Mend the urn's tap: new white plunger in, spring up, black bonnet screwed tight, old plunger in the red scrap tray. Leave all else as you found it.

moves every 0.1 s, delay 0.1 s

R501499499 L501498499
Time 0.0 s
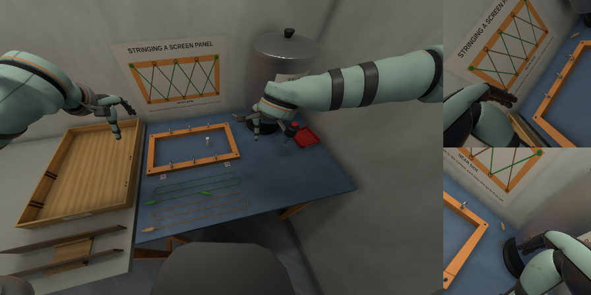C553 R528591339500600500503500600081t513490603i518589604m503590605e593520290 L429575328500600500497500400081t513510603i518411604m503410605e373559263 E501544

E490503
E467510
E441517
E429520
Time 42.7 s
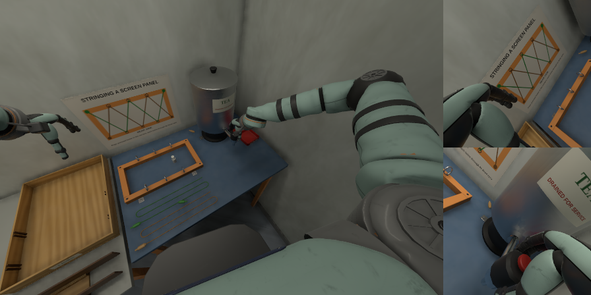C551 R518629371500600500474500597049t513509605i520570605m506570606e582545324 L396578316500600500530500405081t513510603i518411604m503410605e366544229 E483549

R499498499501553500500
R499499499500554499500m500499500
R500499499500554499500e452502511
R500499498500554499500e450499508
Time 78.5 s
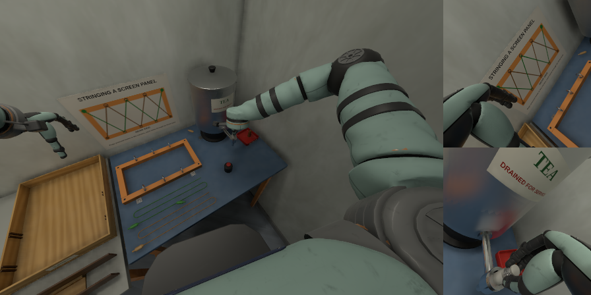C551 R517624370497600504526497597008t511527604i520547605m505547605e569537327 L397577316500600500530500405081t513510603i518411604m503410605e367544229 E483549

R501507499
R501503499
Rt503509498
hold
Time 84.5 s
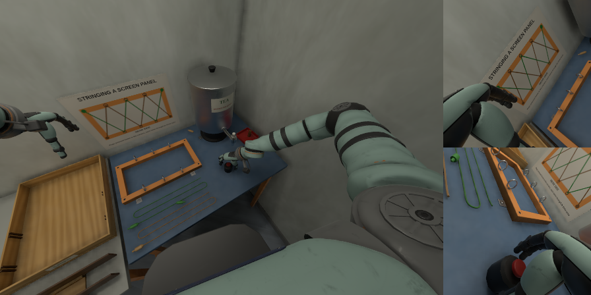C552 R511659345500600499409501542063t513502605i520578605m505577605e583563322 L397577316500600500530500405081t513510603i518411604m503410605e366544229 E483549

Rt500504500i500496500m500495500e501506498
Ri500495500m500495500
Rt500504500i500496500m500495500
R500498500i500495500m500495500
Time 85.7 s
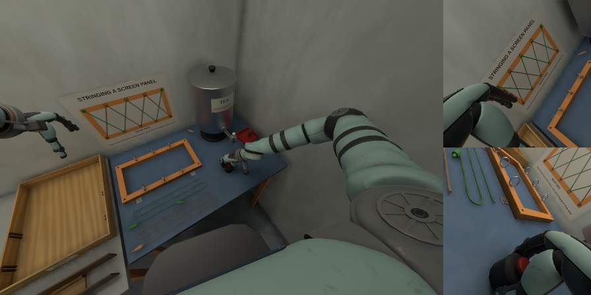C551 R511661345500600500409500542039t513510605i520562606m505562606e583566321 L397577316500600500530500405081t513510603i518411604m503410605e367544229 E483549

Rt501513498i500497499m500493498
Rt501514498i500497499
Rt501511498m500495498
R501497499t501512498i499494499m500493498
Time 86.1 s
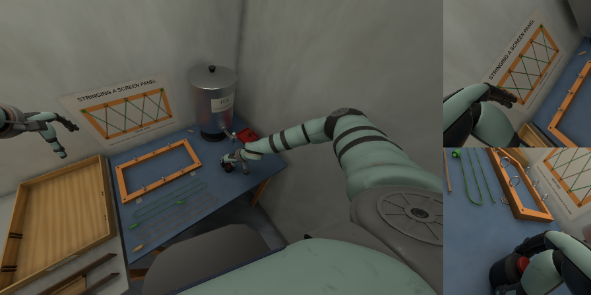C551 R511661345500600500409500542037t513512604i520562605m506561605e583566321 L397577316500600500530500405081t513510603i518411604m503410605e366544229 E483549

R501488499t501513498
R501478500t501515498i499492499m499491498
R501472501500501500500
R501469503500503500500t501516497i499492498e506479501
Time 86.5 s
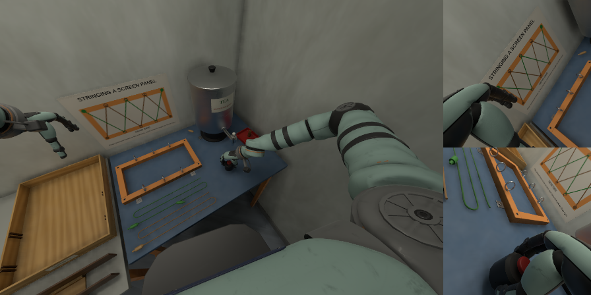C551 R511655345500600500409500542036t513512604i520562605m505560605e584563321 L397577316500600500530500405081t513510603i518411604m503410605e366544229 E483549

R502462507500505500500t501517497i499492498m500491497e507473500
R503454510500506500500t501518497e506465500
R503451511500506500500t501520496i499491498m500490496
R502451512499506500500t501521496m500490497
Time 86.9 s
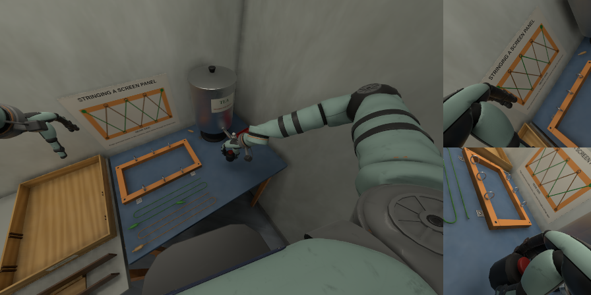C551 R512637349500600501413500549036t513512604i520561605m505560605e588550321 L397577316500600500530500405081t513510603i518411604m503410605e366544229 E483549

R503451515499507500500
R504455518500508500500
R506469527500507500500
R507484536500506500500
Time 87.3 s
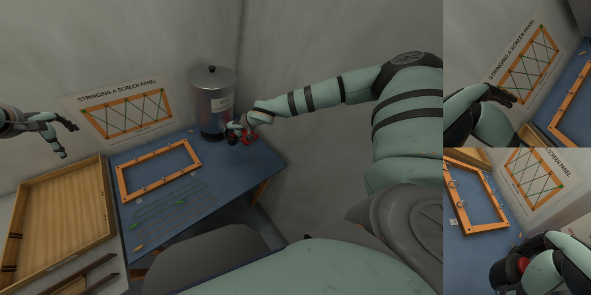C551 R514616359500600500420500560036t513512604i520561605m505560605e588532320 L397577316500600500530500405081t513510603i518411604m503410605e367544229 E483549

R506498532500505500500
R505509522500504500500
R503515511
R501515503
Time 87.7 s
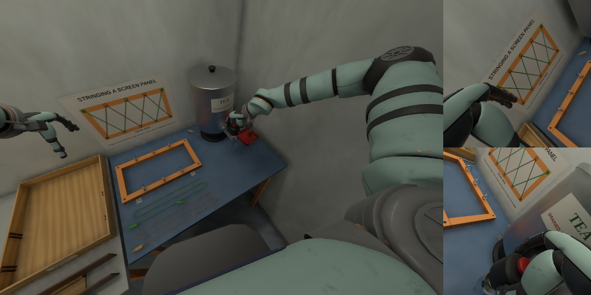C552 R516619369500600499423500564036t513512604i520561605m505560605e585533321 L397577316500600500530500405081t513510603i518411604m503410605e367544229 E483549

R501508500
R501502498
hold
hold
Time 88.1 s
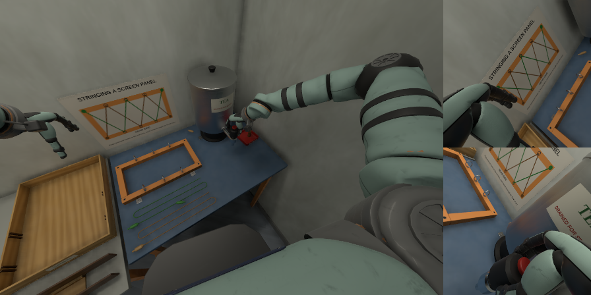C551 R516622370500600500423500564036t513512604i520561605m505560605e584536322 L397577316500600500530500405081t513510603i518411604m503410605e366544229 E483549

R501499500501500500500
R501499500502500499500
R501500499
R500501498501500500500
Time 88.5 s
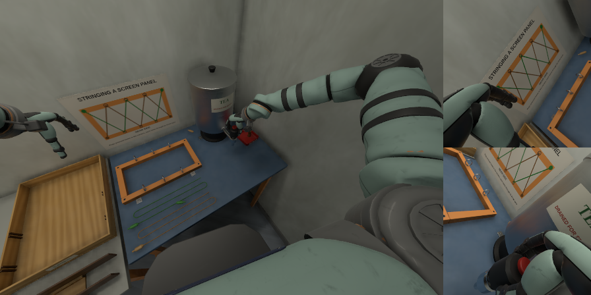C552 R516622370501600501423500564036t513512604i520561605m505560605e584536322 L397577316500600500530500405081t513510603i518411604m503410605e366544229 E483549

R500504498501500500500
R501506498
R501504499
hold
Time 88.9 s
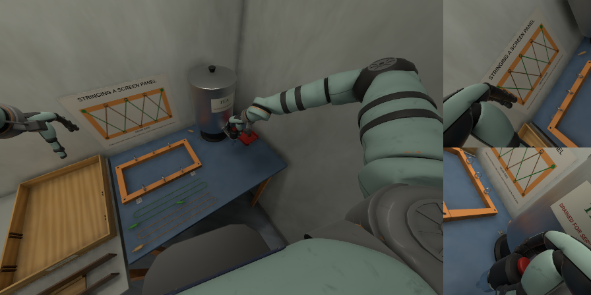C551 R516625370501600502423499564036t513512604i520561605m505560605e584538323 L397577316500600500530500405081t513510603i518411604m503410605e366544229 E483549

hold
hold
R500500498
R500502498
R501504499
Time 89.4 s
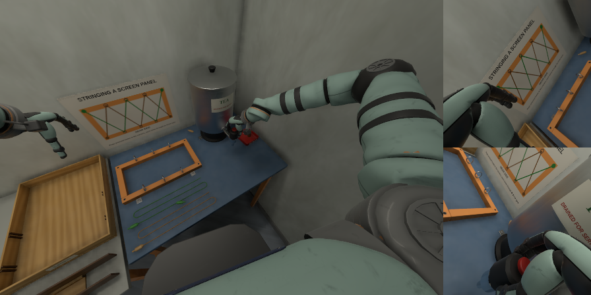C551 R516626370501600502423499564036t513512604i520561605m505560605e584539323 L397577316500600500530500405081t513510603i518411604m503410605e366544229 E483549

R501505499
hold
hold
R501500498500516500500
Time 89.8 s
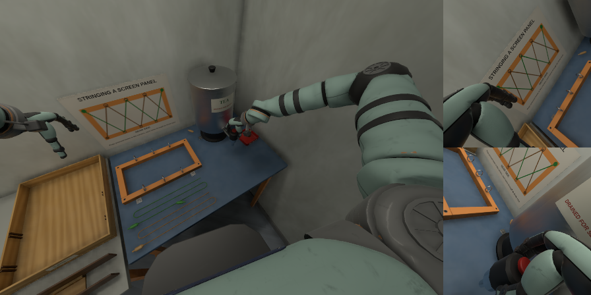C551 R516627370501600502423499564036t513513604i520561605m505560605e584540323 L397577316500600500530500405081t513510603i518411604m503410605e367544229 E483549

R501500498500533500500
R502499499501542500500
R502499499501549500500
R501499499500554500500
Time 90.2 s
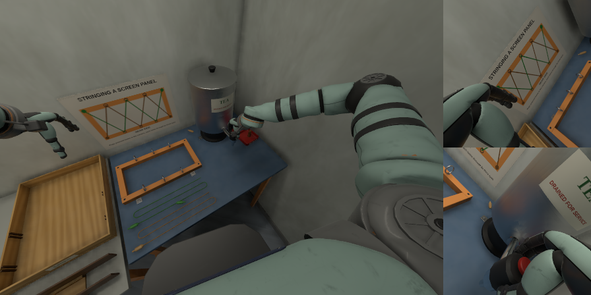C551 R516627370502600501464500593035t512513604i520562605m505560606e585546323 L397577316500600500530500405081t513510603i518411604m503410605e366544229 E483549

R501499499500555500500e461503513
R501500499500554499500e452495513
R501500499500554499500e445491511
R501499499501555499500
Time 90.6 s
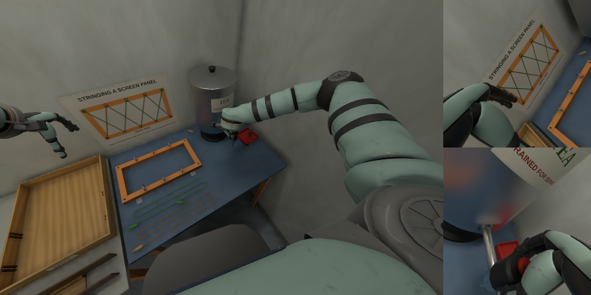C551 R517627370502600499554500584035t511513604i520561605m505560605e564545329 L397577316500600500530500405081t513510603i518411604m503410605e367544229 E483549

R501499499501555499500
R501499498500544499500t505520496i499491498m500489496
R501499498500522500500
R501499499500506500500
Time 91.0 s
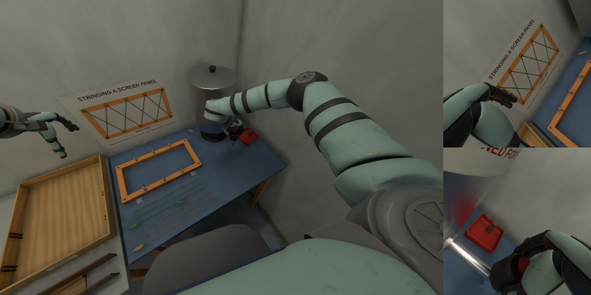C552 R517627370501600498592499538035t511513604i520561605m506560605e552548329 L397577316500600500530500405081t513510603i518411604m503410605e367544229 E483549

hold
hold
Rt502511498i499495499m500494498
Rt500501500i500499500m500499500
R499498499501500501500t500499500i500501500m500501500
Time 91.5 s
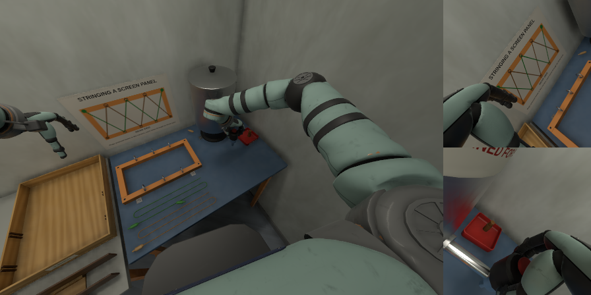C551 R517628370502600498593499538036t512512604i520561605m506560605e551548330 L397577316500600500530500405081t513510603i518411604m503410605e367544229 E483549

R498497499502500502500t500499500i500502500m500501500
Rt500498500i500502500m500501500
R500498499500496500500t500497500i500502500m500501500
R500498499500478500500t500495500i500506500m500508499
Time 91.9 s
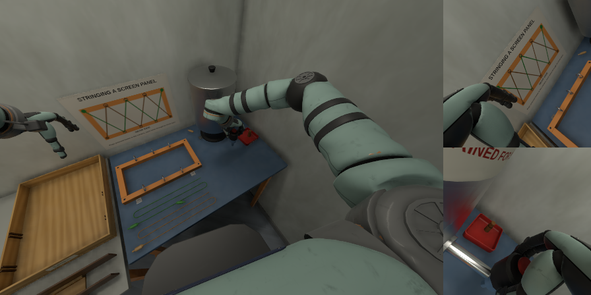C552 R516627370500600500592500538041t512510604i520565605m506564606e552548329 L397577316500600500530500405081t513510603i518411604m503410605e366544229 E483549

R500499500500459500500t501498500i500506500m500509499
R501499499500450500500i500504500
R502498499500447501500m500502500
R502498499500446501500m500499500e544497492
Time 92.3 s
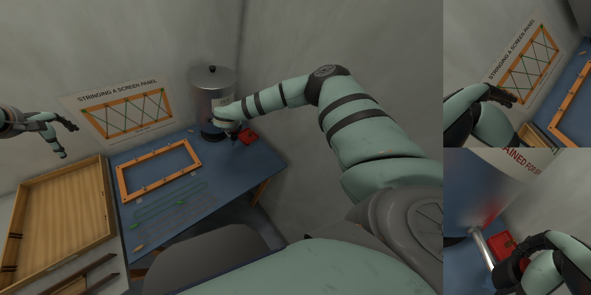C551 R516627370501600500543500590051t512508604i520570605m506572605e566543328 L397577315500600500530500405081t513510603i518411604m503410605e367544229 E483549

R502499499500446501500
R502499499499446501500
R501499499499447501500
R501499499500454501500
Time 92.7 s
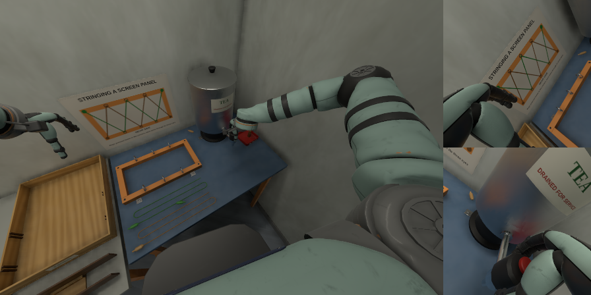C551 R516628370501600499462501593050t513508604i520570605m506571605e582542324 L397578316500600500530500405081t513510603i518411604m503410605e366544229 E483549

R501499499500462501500
R501499499499467501500e486477503
R501497501500479501500
R501496502501493501500
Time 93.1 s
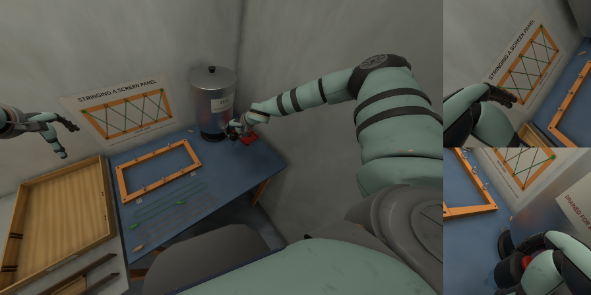C551 R516628369501600499425501566050t512508604i520570605m506571605e581537324 L397578316500600500530500405081t513510603i518411604m503410605e366544229 E483549

hold
R501498499
R501498499500500500500
hold
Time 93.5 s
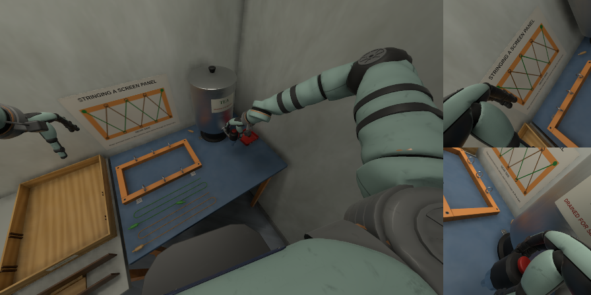C551 R516627370500600500423500564050t513508604i520570605m506571605e579534324 L397578316500600500530500405081t513510603i518411604m503410605e366544229 E483549

R500499499t500502500i500498500m500499500
Rt500506500i500495500m500495500
Ri500495500
Rt500505500i500495500m500495500
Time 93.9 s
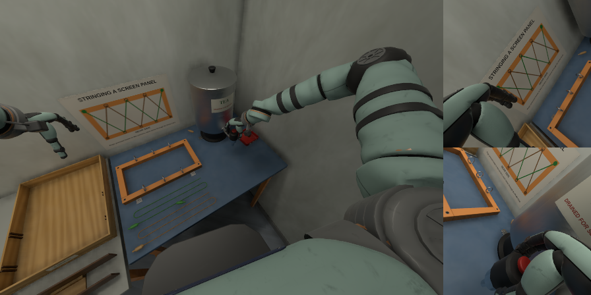C551 R516627370500600500423500564043t513512604i520566605m506567605e579534324 L397578316500600500530500405081t513510603i518411604m503410605e367544229 E483549

Rt500504500i500495500m500495500
Rt500499500i500495500m500495500
R500499498500501500500i500501500m500495500
R500500497500511500500t500505500i500498500m500498500
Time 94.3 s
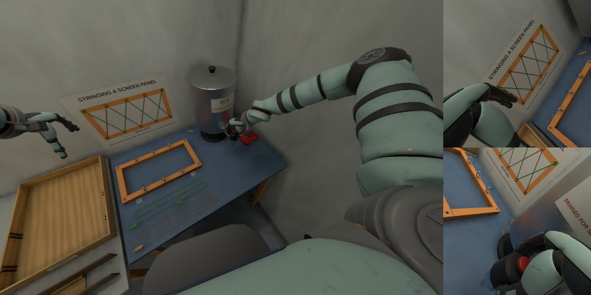C551 R516627370500600500423500564039t513512604i520564605m506563605e579534324 L397578316500600500530500405081t513510603i518411604m503410605e367544229 E483549

R501500497500525500500t501514498i499495499m500496499
R502498499500533500500t502521496i499490498m500492497
R501498500501541500500t503518496m499490497
R500499500501550500500t502519496i499488498m499488497
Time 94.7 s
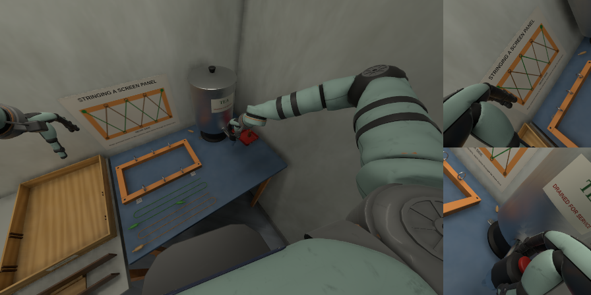C551 R516628370500600499463501593036t513515604i520563605m506563605e582543324 L397577316500600500530500405081t513510603i518411604m503410605e366544229 E483549

R500498499501554500500m499489497e469504511
R500498499501554500500
R500498499501554500500
R501498499500554499500
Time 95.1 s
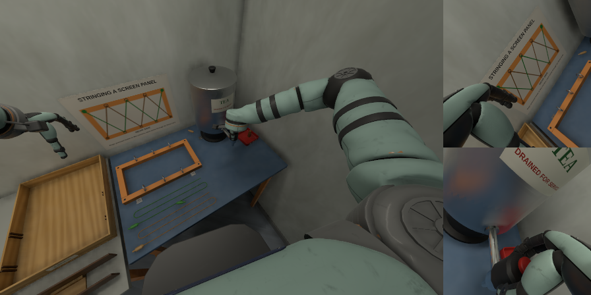C551 R516628370499600500543500590035t512514604i521562605m505562605e568545328 L397578316500600500530500405081t513510603i518411604m503410605e367544229 E483549

R501498499500555499500
R500498499500553499500
R500498498500536499500
hold
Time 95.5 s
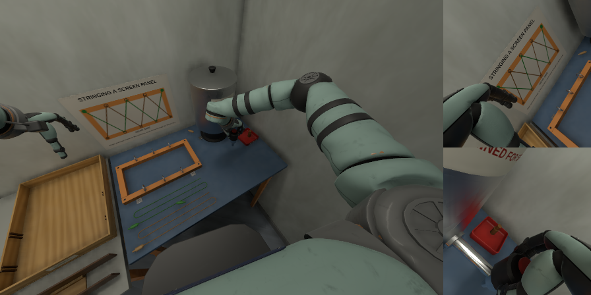C551 R517628370500600500592500540035t512514604i521562605m505562605e553549329 L397578316500600500530500405081t513510603i518411604m503410605e367544229 E483549

hold
hold
Rt502517497i499492499m500492498
Rt501507499i499496499m500497499
Rt500499500i500500499m500501500
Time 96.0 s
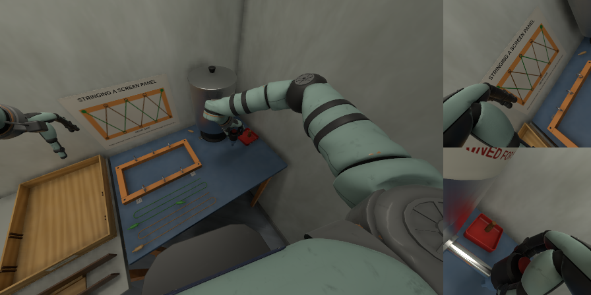C551 R516628369500600500592500538036t512514604i521563606m505563605e552549329 L397578315500600500530500405081t513510603i518411604m503410605e367544228 E483549

R500498499500497500500i500501500
R501498499500479500500t500498500i500501500m500501500
R501498499500459501500t500497500i500501500m500501500
R501499499500450501500t500495500i500504500m500504500e535494498
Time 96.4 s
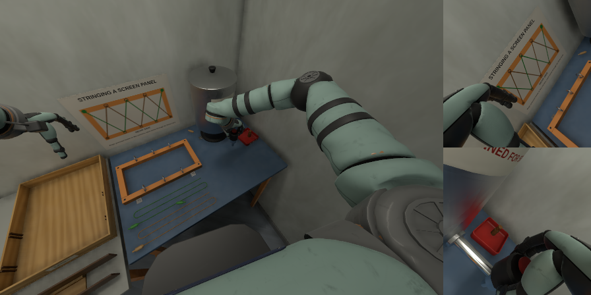C551 R516628370500600500575500566041t512512604i521565605m505565605e559546329 L397578316500600500530500405081t513510603i518411604m503410605e367544229 E483549

R501499499500447500500i500505500m500505500
R502499500500446500500t500498500
R502499500500446501500i499502500
R502499499500446501500
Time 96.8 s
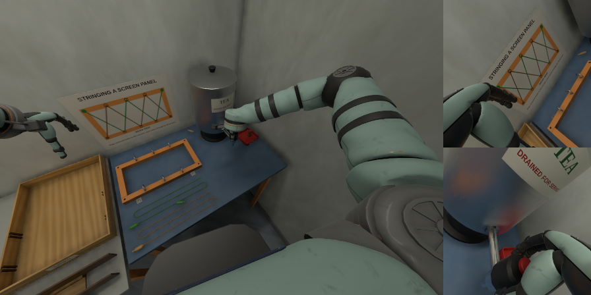C551 R516627370501600500502500600049t512509605i520570605m505570605e576543326 L397577316500600500530500405081t513510603i518411604m503410605e367544229 E483549

R501499499500447501500
R501499499499454501500
R502499499499461501500
R501499499499466501500e484476504
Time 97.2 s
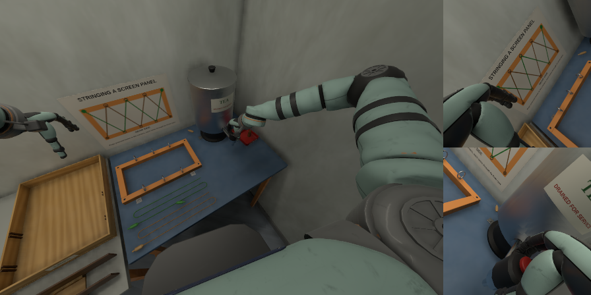C551 R516628369501600500441501581049t512509604i520570605m505570605e583542323 L397577316500600500530500405081t513510603i518411604m503410605e366544229 E483549

R500498501500480501500t501500500
hold
R501498500
hold
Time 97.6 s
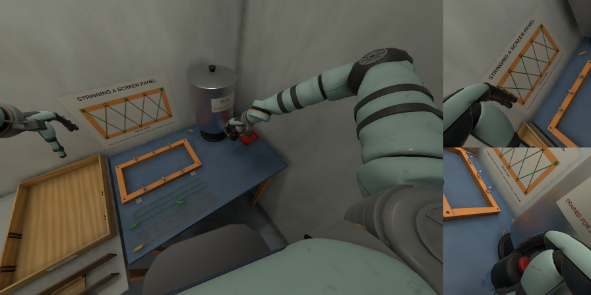C552 R516627370500600500423500564049t513509604i520570605m505570605e579534324 L397577315500600500530500405081t513510603i518411604m503410605e367544229 E483549

hold
Rt500503500i500498500m500497500
Rt500505500i500495500m500495500
R500499498t500505500m500495500
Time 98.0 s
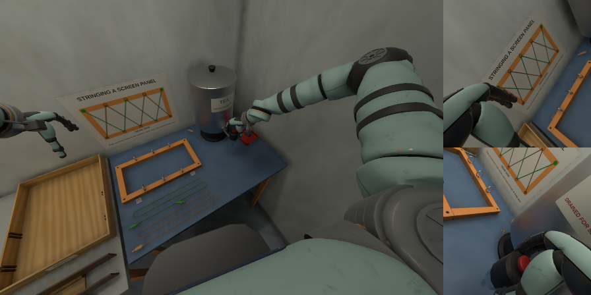C552 R516627370500600500423500564045t513511605i520568605m505568605e579534324 L397577315500600500530500405081t513510603i518411604m503410605e366544229 E483549

Rt500505500i500495500m500495500
Rt500499500i500495500m500495500
R500499498500502500500t500499500i500495500m500495500
R500500497500514500500t500504499i500498499m500498499
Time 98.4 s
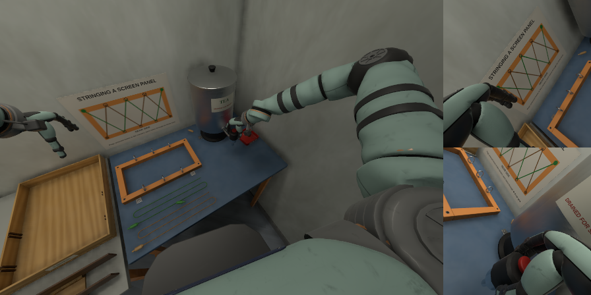C552 R516627370500600500424501565039t513511605i520563606m505563606e580535324 L397577315500600500530500405081t513510603i518411604m503410605e367544229 E483549

R501499498500527500500t501513498i500496499m500496498
R503498500501535500500t501519496i499492498m500492497
R502498500501543500500t501518496m500490497
R501498500501550500500t500518496i499489498m500488497
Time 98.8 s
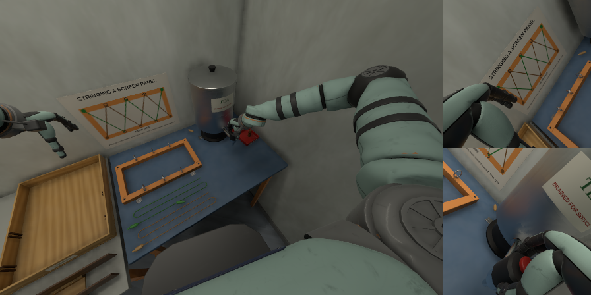C552 R516627369500600499467501594036t514515604i520563605m505564605e582543324 L397577315500600500530500405081t513510603i518411604m503410605e367544229 E483549

R501498500501553500500
R501498499501554500500
R501498499500554500500i498491498m499490497
R502498499500554499500
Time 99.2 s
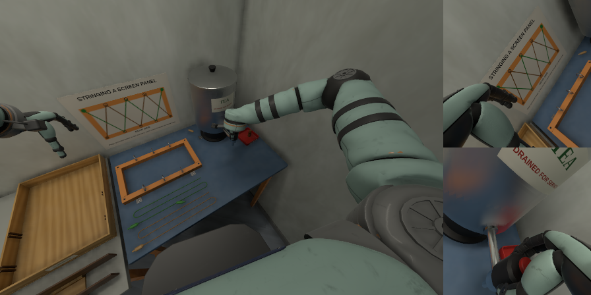C552 R516627370499600500537500593035t513515604i521562605m506563605e572545327 L397577315500600500530500405081t513510603i518411604m503410605e367544229 E483549

R502498498500554499500
R501498498500550499500
R501498497500531499500
R501498497500510500500
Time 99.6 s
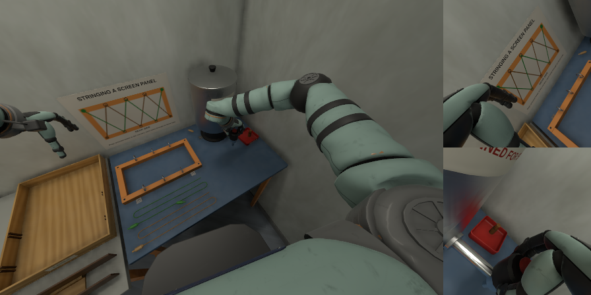C552 R517627369500600500592500538035t513515604i520562605m505563605e553549329 L397577315500600500530500405081t513510603i518411604m503410605e367544228 E483549

hold
hold
R501498498500500500500
hold
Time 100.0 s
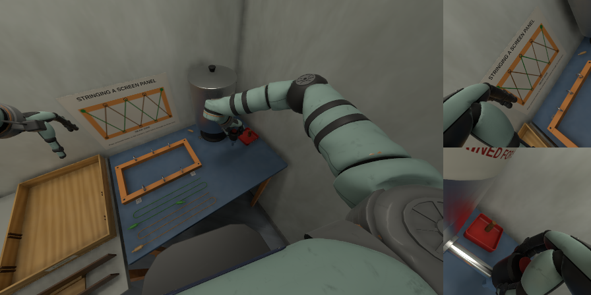C552 R516627369500600500593500537035t513515604i520562605m505563605e553549329 L397577315500600500530500405081t513510603i518411604m503410605e367544228 E483549

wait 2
Rt500516497i499492499m500491498
R501498498500498500500t500507499i500497499m500496499
Rt500499500i500501500m500501500
R501498498499495500500
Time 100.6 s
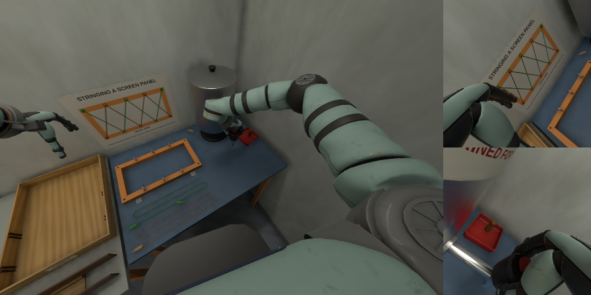C552 R516627369500600501593500537037t514514604i520563605m505564605e553549329 L397577315500600500530500405081t513510603i518411604m503410605e367544228 E483549

R501498499499477500500t500498500i500501500m500501500
R501498499500458500500t499498500i500502500m500502500
R501498499500449500500t499496500i500504500m500505500
R501499499500447500500t499496500i500505500m500505500
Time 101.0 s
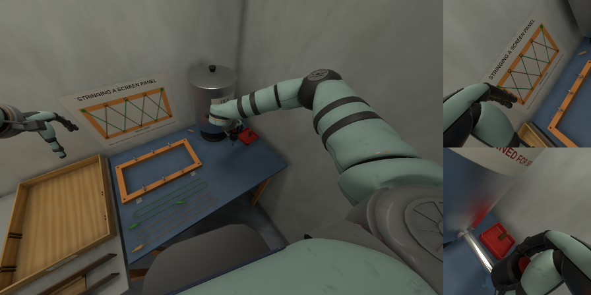C552 R516627370501600500561500580043t513511604i520566605m505567605e563545329 L397577315500600500530500405081t513510603i518411604m503410605e367544229 E483549

R502499499500446501500e543498492
R502499499499446501500t500499500i500502500
R502499499500446501500m501500500
R501498499500447501500
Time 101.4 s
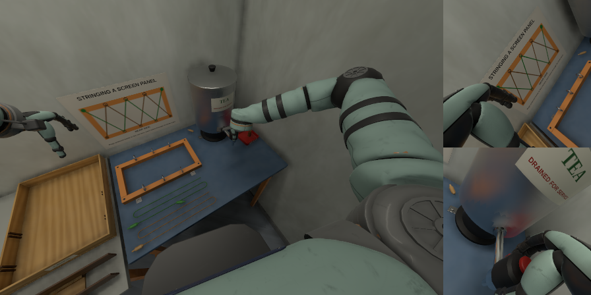C552 R516627369501600500482500598049t513509604i520570605m505570605e580543324 L397577315500600500530500405081t513510603i518411604m503410605e366544229 E483549

R501499499499454501500
R501499499499462501500
R500499499500467501500e486475503
R500497501501478501500
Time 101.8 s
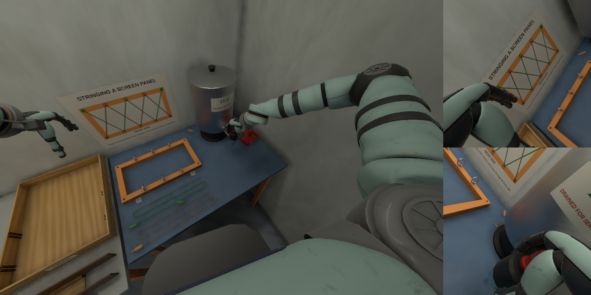C552 R516628369501600500428501569049t513509604i520570605m506570605e581537323 L397577315500600500530500405081t513510603i518411604m503410605e366544229 E483549

R501496502
hold
hold
Rt500502500i500498500m500498500
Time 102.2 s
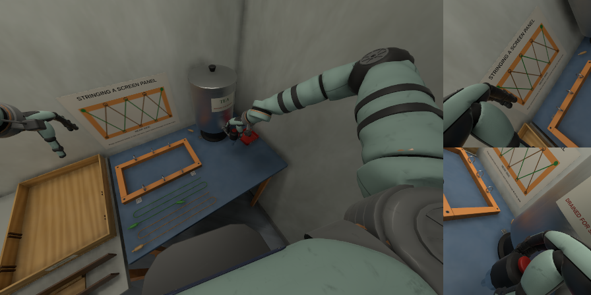C552 R517627369500600500423500564049t513509604i520570605m506570605e580534324 L397577315500600500530500405081t513510603i518411604m503410605e367544229 E483549

Rt500506500i500495500m500495500
Ri500495500m500495500
Rt499505500i500495500m500495500
Rt499504500i500495500m500495500
